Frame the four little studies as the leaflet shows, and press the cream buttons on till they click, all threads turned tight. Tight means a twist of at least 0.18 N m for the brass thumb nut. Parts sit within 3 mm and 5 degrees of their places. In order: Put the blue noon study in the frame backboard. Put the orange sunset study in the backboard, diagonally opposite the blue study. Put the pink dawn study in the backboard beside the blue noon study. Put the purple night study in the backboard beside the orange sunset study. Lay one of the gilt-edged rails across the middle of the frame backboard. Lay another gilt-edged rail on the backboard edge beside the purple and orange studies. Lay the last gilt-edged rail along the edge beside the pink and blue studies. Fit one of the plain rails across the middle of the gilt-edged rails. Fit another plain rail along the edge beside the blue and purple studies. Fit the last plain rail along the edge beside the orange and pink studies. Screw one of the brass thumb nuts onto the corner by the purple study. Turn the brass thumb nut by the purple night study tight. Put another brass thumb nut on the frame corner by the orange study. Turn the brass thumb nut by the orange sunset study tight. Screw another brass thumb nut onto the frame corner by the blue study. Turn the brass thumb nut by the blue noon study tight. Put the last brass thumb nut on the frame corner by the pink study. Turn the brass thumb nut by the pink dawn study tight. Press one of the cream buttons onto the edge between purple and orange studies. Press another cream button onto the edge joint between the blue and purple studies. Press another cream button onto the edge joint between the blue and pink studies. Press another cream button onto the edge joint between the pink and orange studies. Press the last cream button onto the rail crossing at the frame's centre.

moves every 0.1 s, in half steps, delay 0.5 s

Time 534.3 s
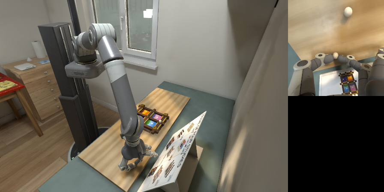C532 R489676360500600500580500560010t500481658i530624658m500514661r470623658e456532416

Ri500493505m500477485r500492505
R500498500t500516490i500492505m500476485r500492505
R500492500m500476484r500492505
R500478500i500496503m500475484r500493503
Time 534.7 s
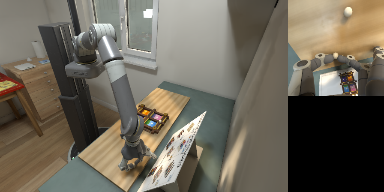C532 R489676360500600500580500560009t500481658i530614666m500514660r470613666e456532416

R500456500t500517489i500495502r500495502e505466517
R501438502i500498501r500497501
R500432503i500500499r500498501
R503444516i500497501
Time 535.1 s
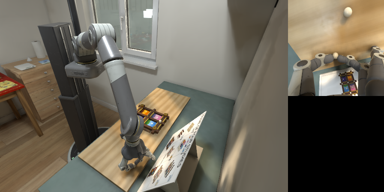C532 R489675360501600500580499560009t500481659i530608670m500514660r470604672e456532416

R512466535
R522484564501498502500i500495503
R529494597501496502500i500495502
R536498620
